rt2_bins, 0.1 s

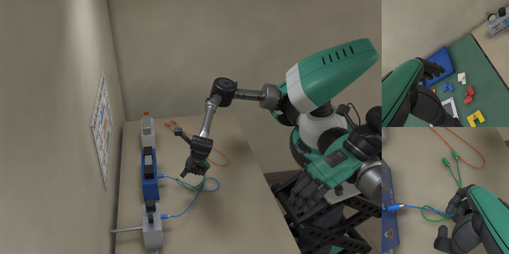R 567 -69 93, 49 -2 -87, -63 -70 -34, 13, tips 18 27 106, 18 67 108, 7 43 74, -10 40 66, -21 39 60. L 356 402 378, 0 0 -100, -100 0 0, 96, tips 15 12 123, 21 -106 124, 4 -106 125, -13 -107 122, -28 -104 102. Base. Camera 752 881 939, -18 -82 -54, -97 23 -3

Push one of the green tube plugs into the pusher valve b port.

0 121 116 128 123 132 115 222 128 128 128 128 128 128 128 128 128 128 128 128 128 128 128 128 128 128 128 128 128 0 128 128 128 128 128 128 128 128 128 128 128 128 128 128 128 128 128 128
